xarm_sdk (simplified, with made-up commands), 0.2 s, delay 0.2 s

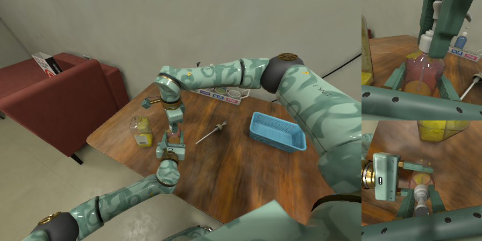R 503 -116 136, 0 -1 -100, 100 -1 0, 30. L 512 -120 71, 90 -41 -13, -42 -91 -2, 61. Base. Head -20 48. Camera 167 -27 556, 63 -23 -74, -34 -94 0
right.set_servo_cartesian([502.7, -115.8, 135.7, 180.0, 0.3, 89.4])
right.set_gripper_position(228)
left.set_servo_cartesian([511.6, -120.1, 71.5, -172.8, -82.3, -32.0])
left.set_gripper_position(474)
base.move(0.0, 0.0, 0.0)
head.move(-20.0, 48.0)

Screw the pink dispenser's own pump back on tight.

right.set_servo_cartesian([502.1, -115.8, 136.2, 179.9, 0.3, 65.8])
right.set_gripper_position(609)
left.set_servo_cartesian([511.8, -119.8, 70.9, -173.0, -82.2, -31.7])
left.set_gripper_position(440)
base.move(-0.1, -0.1, 0.0)
head.move(-19.9, 47.9)
